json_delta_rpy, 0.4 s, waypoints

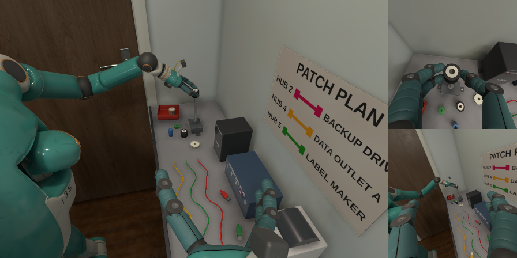R 404 -260 1166, 32 94 -7, 91 -33 -25, 126, tips 0 -75 146, 12 74 147, -12 74 147. L 613 355 963, 76 -5 -64, -7 -100 -1, 27, tips 0 22 145, 12 -22 147, -12 -22 146. Base. Camera 309 -419 1411, 29 73 -62, 93 -36 0

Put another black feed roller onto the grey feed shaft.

{"right": {"position": {"x": 0.1, "y": -0.1, "z": -0.1}}, "left": {"position": {"x": 0.9, "y": -0.6, "z": -58.7}, "rotation": {"roll": 0.1, "pitch": 1.1, "yaw": 0.0}, "grip": 0.10, "thumb": {"thumb_x": 0.0, "thumb_y": -13.6, "thumb_z": -5.0}, "index": {"index_x": 0.0, "index_y": 10.5, "index_z": -3.5}, "middle": {"middle_x": 0.0, "middle_y": 9.7, "middle_z": -2.7}}, "base": {"forward": 0.0, "left": 0.1, "turn_left": 0.0}}
